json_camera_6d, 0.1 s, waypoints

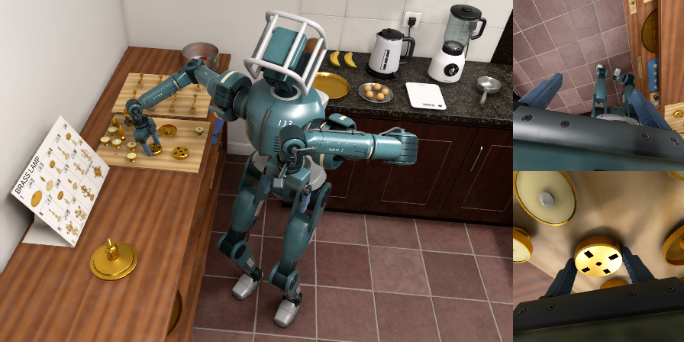R -451 -101 2096, 26 76 59, 28 -65 71, 70. L 79 76 1335, -4 73 68, -82 -42 39, 110. Base. Camera 1407, 4 -73 -68
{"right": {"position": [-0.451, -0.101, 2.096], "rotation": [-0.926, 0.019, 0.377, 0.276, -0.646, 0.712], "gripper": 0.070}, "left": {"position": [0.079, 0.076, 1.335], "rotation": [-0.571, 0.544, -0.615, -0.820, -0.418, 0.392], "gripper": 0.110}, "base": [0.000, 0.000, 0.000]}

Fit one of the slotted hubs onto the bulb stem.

{"right": {"position": [-0.446, -0.117, 2.028], "rotation": [-0.962, 0.231, 0.147, -0.052, -0.681, 0.730], "gripper": 0.061}, "left": {"position": [0.079, 0.076, 1.335], "rotation": [-0.571, 0.544, -0.615, -0.820, -0.418, 0.392], "gripper": 0.110}, "base": [0.000, 0.000, 0.000]}
